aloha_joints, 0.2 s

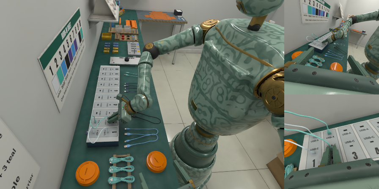R joints 74 10 -111 82 39 -81 130, 567 -31 68, 77 -4 -64, -5 -100 0, 9. L joints 3 52 4 94 157 -92 123, 408 312 227, 22 -95 -20, -97 -23 -1, 110. Torso joints 381. Base. Camera 532 495 717, -17 -73 -66, -99 15 9
[0.047, 0.911, 0.074, 1.639, 2.739, -1.613, 2.152, 1.00, 1.288, 0.173, -1.944, 1.427, 0.678, -1.416, 2.272, 0.08, 0.381, 0.000, 0.000, 0.000]

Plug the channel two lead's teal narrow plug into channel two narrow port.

[0.047, 0.911, 0.074, 1.639, 2.739, -1.613, 2.151, 1.00, 1.285, 0.171, -1.945, 1.423, 0.675, -1.414, 2.273, 0.17, 0.382, 0.000, 0.000, 0.000]
